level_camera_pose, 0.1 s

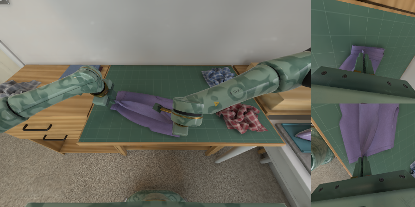R 91 437 240, 5 94 34, 15 -35 93, 3. L -215 450 374, 6 94 34, 15 -34 93, 4. Base. Head 0 52. Camera 1300, 0 78 62, 100 0 0
R523609310505594534515465593003 L446612344506594534515466593004 B500500500 E500500

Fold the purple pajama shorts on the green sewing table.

R523609310505594534515465593000 L446612344506594534515465593001
